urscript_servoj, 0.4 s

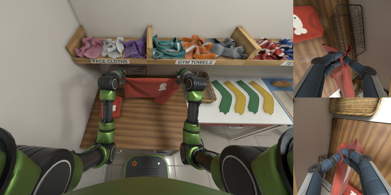R joints 3 7 123 15 -60 159, 629 -223 1095, 52 -1 -85, -82 -28 -50, 0, tips 0 -10 145, 12 5 146, -12 6 146. L joints -4 8 121 10 -60 162, 634 166 1094, 52 -1 -85, 80 -33 49, 0, tips 0 10 145, 12 -6 146, -12 -6 146. Torso joints 687. Base. Head 0 57. Camera 104 0 1679, 54 0 -84, 0 -100 0
servoj([0.0548, 0.1250, 2.1385, 0.2605, -1.0542, 2.7697]) # right
rq_move(255) # right
set_thumb([0.000, -0.010, 0.145]) # right
set_index([0.012, 0.005, 0.146]) # right
set_middle([-0.012, 0.006, 0.146]) # right
servoj([-0.0781, 0.1416, 2.1157, 0.1734, -1.0395, 2.8218]) # left
rq_move(255) # left
set_thumb([0.000, 0.010, 0.145]) # left
set_index([0.012, -0.006, 0.146]) # left
set_middle([-0.012, -0.006, 0.146]) # left
set_torso([0.687])
set_base([0.000, 0.000, 0.0000])
set_head([-0.0003, 0.9989])

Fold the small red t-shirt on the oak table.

servoj([0.0525, 0.1429, 2.2017, 0.2477, -1.0687, 2.7864]) # right
rq_move(254) # right
set_thumb([0.000, 0.020, 0.126]) # right
set_index([0.012, -0.019, 0.133]) # right
set_middle([-0.012, -0.018, 0.133]) # right
servoj([-0.0811, 0.1548, 2.1798, 0.1674, -1.0448, 2.8207]) # left
set_thumb([0.000, -0.020, 0.126]) # left
set_index([0.012, 0.017, 0.133]) # left
set_middle([-0.012, 0.018, 0.133]) # left
set_head([-0.0003, 0.9979])
